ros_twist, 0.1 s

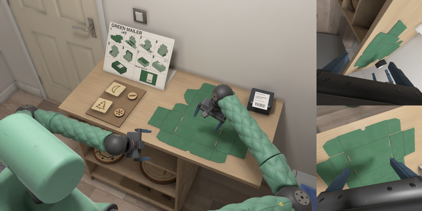R 806 -218 1028, 1 24 -97, 10 97 24, 110. L 577 -18 1007, 66 -34 -67, 75 32 58, 110. Base. Camera -116 -422 2172, 60 30 -75, 43 -90 -2

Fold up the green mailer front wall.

right_twist: {linear: {x: 0.015, y: 0.065, z: -0.047}, angular: {x: -0.32, y: -0.02, z: 0.11}}
right_gripper: {position: 0.110}
left_twist: {linear: {x: 0.000, y: 0.000, z: 0.000}, angular: {x: 0.00, y: 0.00, z: 0.00}}
left_gripper: {position: 0.110}
cmd_vel: {linear: {x: 0.000, y: 0.000}, angular: {z: 0.00}}
